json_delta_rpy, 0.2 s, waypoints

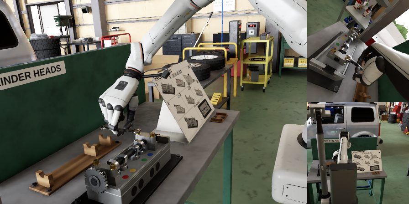R 674 42 108, 11 3 -99, 3 100 3, 0, tips 25 52 154, 27 81 156, 9 64 89, -14 62 79, -31 59 72. Base. Camera 151 724 476, 48 -83 -29, -87 -48 -6

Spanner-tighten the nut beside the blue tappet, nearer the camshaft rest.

{"arm": {"position": {"x": -0.6, "y": -4.9, "z": 0.8}, "rotation": {"roll": 0.0, "pitch": 0.1, "yaw": -4.8}, "thumb": {"thumb_x": 0.5, "thumb_y": 9.4, "thumb_z": -4.0}, "index": {"index_x": 1.8, "index_y": -12.5, "index_z": -7.0}, "middle": {"middle_x": 0.0, "middle_y": 0.1, "middle_z": 0.0}, "ring": {"ring_x": -0.2, "ring_y": 0.4, "ring_z": -0.4}, "little": {"little_x": 0.6, "little_y": -0.1, "little_z": 0.1}}, "base": {"forward": -0.1, "left": -0.1, "turn_left": 0.0}}
